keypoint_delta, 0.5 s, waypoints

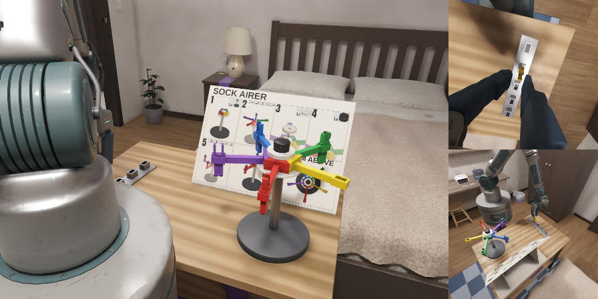R -333 428 781, 0 100 -1, -90 1 44, 22. Camera 543, 1 44 90, 100 -1 0

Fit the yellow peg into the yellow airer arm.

R502544501498500500498499500
